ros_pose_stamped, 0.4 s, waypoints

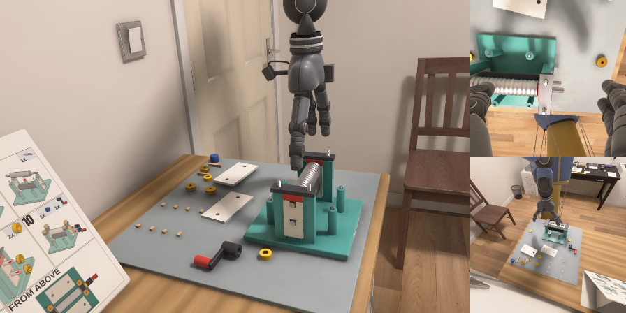R 678 -113 148, -1 0 -100, -38 -93 0, 152, tips 0 -91 177, 15 90 178, -15 90 178. Camera 778 612 429, 7 -92 -38, -100 -4 -8
pose: {position: {x: 0.6777, y: -0.1131, z: 0.1481}, orientation: {x: -0.981, y: 0.192, z: 0.007, w: 0.000}}
gripper: {position: 0.1523}
thumb: {thumb_x: 0.0000, thumb_y: -0.0913, thumb_z: 0.1766}
index: {index_x: 0.0152, index_y: 0.0900, index_z: 0.1779}
middle: {middle_x: -0.0152, middle_y: 0.0901, middle_z: 0.1778}

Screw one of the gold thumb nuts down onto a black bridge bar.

pose: {position: {x: 0.6714, y: -0.1561, z: 0.1726}, orientation: {x: -0.992, y: 0.124, z: 0.008, w: 0.001}}
gripper: {position: 0.1250}
thumb: {thumb_x: 0.0000, thumb_y: -0.0745, thumb_z: 0.1771}
index: {index_x: 0.0152, index_y: 0.0702, index_z: 0.1786}
middle: {middle_x: -0.0152, middle_y: 0.0700, middle_z: 0.1785}
